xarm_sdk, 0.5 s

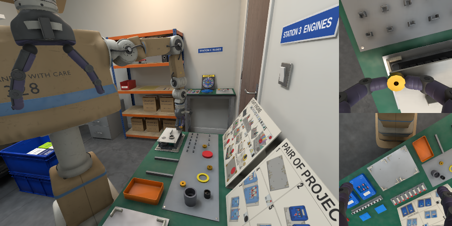R 284 10 1228, 0 0 -100, 0 100 0, 126, tips 0 -74 146, 0 74 147. L 12 607 839, -1 0 -100, 36 -93 0, 20, tips 0 19 130, 0 -17 131. Base. Camera 674 -28 1287, -72 60 -34, 66 75 -7
right.set_servo_cartesian([284.1, 10.2, 1228.3, -179.8, -0.1, -180.0])
right.set_gripper_position(850)
right.move_thumb(0.0, -74.4, 146.1)
right.move_index(0.0, 73.6, 146.7)
left.set_servo_cartesian([12.5, 606.9, 838.8, 179.9, 0.4, 20.9])
left.set_gripper_position(133)
left.move_thumb(0.0, 19.2, 129.8)
left.move_index(0.0, -17.0, 130.6)
base.move(0.0, 0.0, 0.0)

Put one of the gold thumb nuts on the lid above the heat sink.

right.set_servo_cartesian([284.1, 9.9, 1228.3, -179.9, -0.1, -180.0])
left.set_servo_cartesian([12.6, 606.8, 849.9, 180.2, 0.5, 60.6])
left.set_gripper_position(189)
left.move_thumb(0.0, 23.7, 130.0)
left.move_index(0.0, -21.8, 130.6)
